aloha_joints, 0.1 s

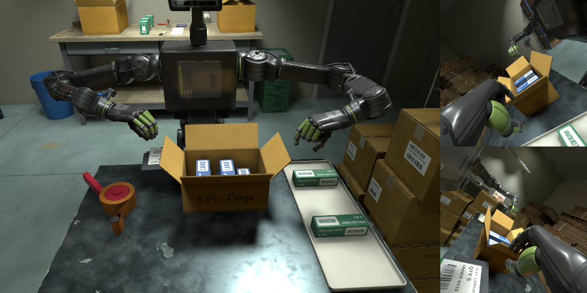R joints 18 80 -17 130 132 -44 -53, 339 -161 200, 13 51 -85, 21 83 52, 20, tips 15 30 125, 21 64 125, 4 64 126, -12 65 122, -27 67 109. L joints 78 72 -70 82 143 -87 -79, 429 325 202, -1 -36 -93, -1 93 -36, 33, tips 15 -14 124, 15 -80 126, 6 -43 74, -10 -40 66, -21 -39 59. Torso joints 371. Base. Camera 1200 26 680, -85 4 -53, 5 100 0
[1.356, 1.262, -1.230, 1.424, 2.491, -1.513, -1.378, 0.34, 0.015, -0.014, 0.124, 0.015, -0.080, 0.126, 0.006, -0.043, 0.074, -0.010, -0.040, 0.066, -0.021, -0.039, 0.059, 0.319, 1.397, -0.296, 2.261, 2.303, -0.765, -0.921, 0.20, 0.015, 0.030, 0.125, 0.021, 0.064, 0.125, 0.004, 0.064, 0.126, -0.012, 0.065, 0.122, -0.027, 0.067, 0.109, 0.371, 0.000, 0.000, 0.000]

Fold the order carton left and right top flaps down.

[1.299, 1.260, -1.223, 1.296, 2.505, -1.578, -1.510, 0.34, 0.015, -0.014, 0.124, 0.015, -0.079, 0.126, 0.006, -0.043, 0.074, -0.010, -0.039, 0.065, -0.021, -0.039, 0.059, 0.320, 1.397, -0.296, 2.260, 2.303, -0.765, -0.921, 0.21, 0.015, 0.029, 0.125, 0.021, 0.065, 0.125, 0.004, 0.064, 0.125, -0.012, 0.065, 0.122, -0.027, 0.067, 0.109, 0.371, 0.000, 0.000, 0.000]
